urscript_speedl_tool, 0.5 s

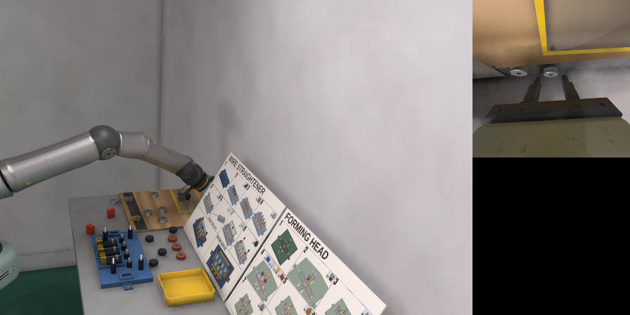R 16 786 1701, 68 70 24, -34 0 94, 42. Base. Camera 807, 2 33 94, 100 -7 0

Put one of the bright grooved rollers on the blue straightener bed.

speedl(in_tool([0.017, 0.001, 0.017, 0.00, 0.00, 0.00]), a=5)
rq_move(158)
set_base([0.000, 0.000, 0.000])
